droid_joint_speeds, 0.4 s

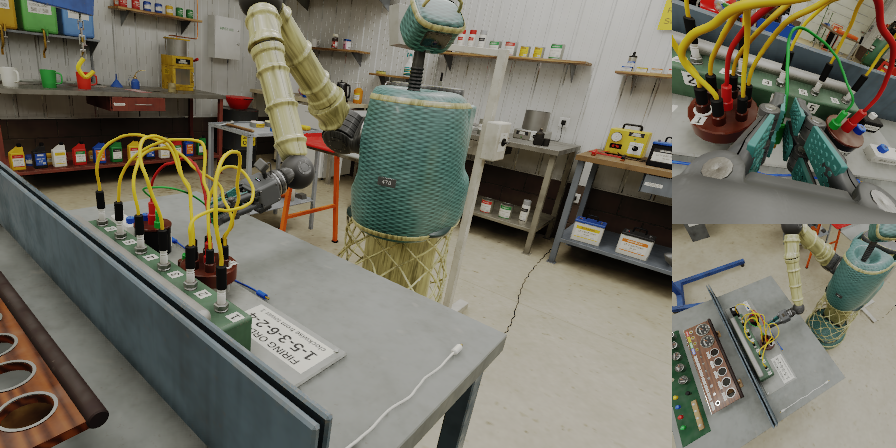R joints 139 16 23 128 -143 -73 147, 766 -209 142, 88 -36 -32, -38 -93 2, 10. Torso joints 533. Base. Camera 1484 376 467, -87 -36 -34, -42 90 11

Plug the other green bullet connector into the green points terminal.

[-0.18, 0.00, -0.11, -0.27, -0.33, 0.01, 0.04, 0.95, 0.000, 0.000, 0.000, 0.000]
